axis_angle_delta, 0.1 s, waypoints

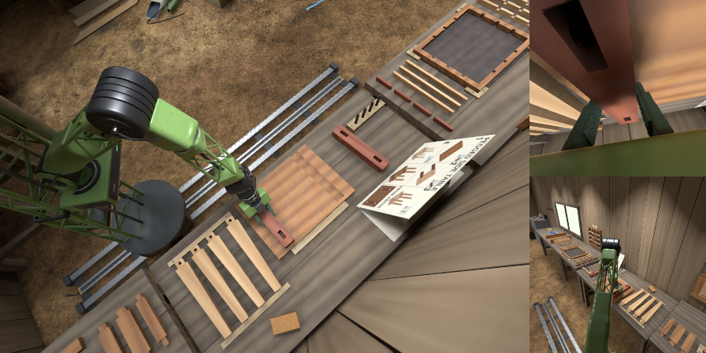R 814 -293 46, 28 -44 -85, 84 54 0, 50. Base. Camera 906 -566 1157, -7 38 -92, 98 -14 -13

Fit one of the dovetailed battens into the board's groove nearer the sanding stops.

position: 0.1 -0.1 0.0; rotation: -0.92 -0.37 -0.15 1.1; gripper: 7.6
base: 0.0 0.0 0.0
